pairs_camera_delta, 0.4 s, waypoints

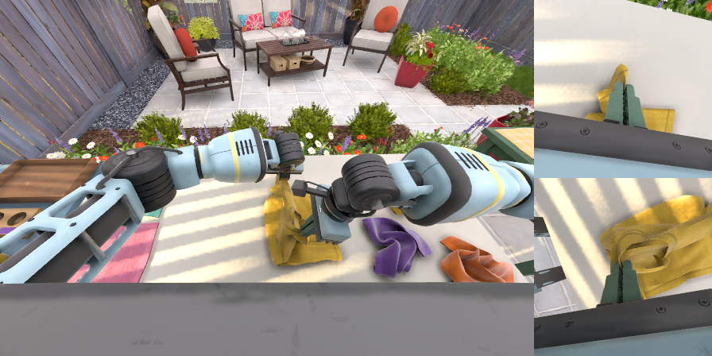R 96 129 446, -32 58 75, 3 -78 62, 3. L 53 -17 649, 1 23 97, 100 1 -1, 3. Base. Head 0 52. Camera 1363, 0 -62 -78

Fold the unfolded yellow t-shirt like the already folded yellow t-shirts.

R: position x=-48 y=-16 z=-28 rotation rx=-0.1 ry=+0.0 rz=+0.0 grip=+1 | L: position x=-25 y=-11 z=-12 rotation rx=-0.2 ry=-0.2 rz=+0.0 grip=+1 | base forward=+0 left=+0 turn_left=+0.0 | head pan=+0.2 tilt=+0.0
